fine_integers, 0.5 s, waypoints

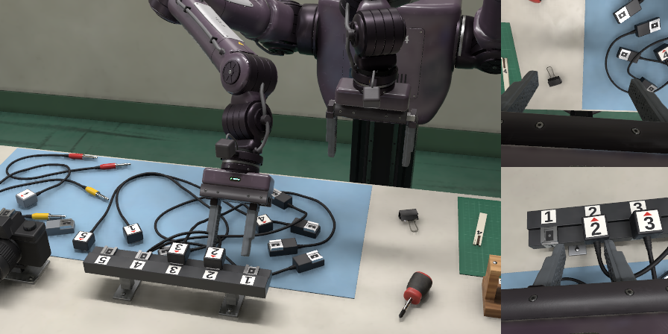R 667 -168 930, 67 3 -74, 4 -100 0, 46. L 508 27 1041, 0 0 -100, 0 -100 0, 110. Camera 1485 133 1633, -80 -25 -54, -28 96 -3
66663,-16766,93046,-29206,-654,-11212,4630,50767,2682,104115,-31389,-8,-51,11000

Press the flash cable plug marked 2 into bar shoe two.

68254,-16502,93246,-28969,-771,-11527,4595,51150,2796,103915,-31407,10,2,11000
